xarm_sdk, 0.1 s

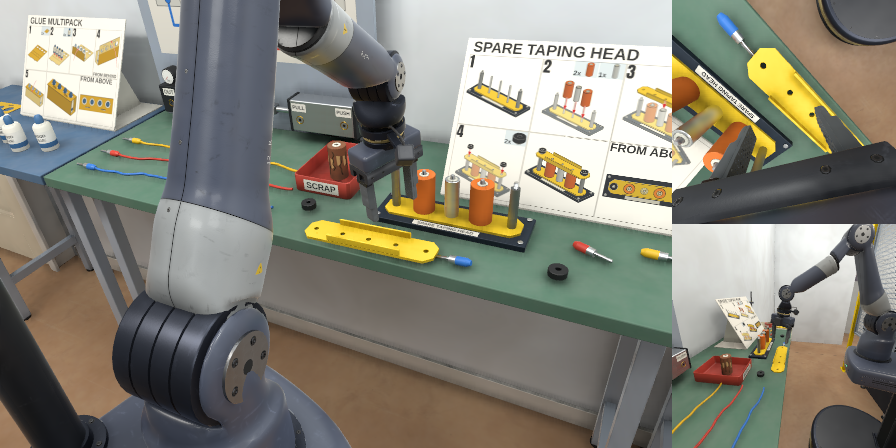R 509 130 89, 11 0 -99, -97 22 -11, 72. Camera -81 -358 565, 57 61 -56, 68 -72 -9
arm.set_servo_cartesian([509.1, 130.2, 88.7, -173.8, 1.3, -102.5])
arm.set_gripper_position(557)

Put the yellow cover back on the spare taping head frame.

arm.set_servo_cartesian([492.8, 161.5, 59.1, -178.8, -0.2, -80.8])
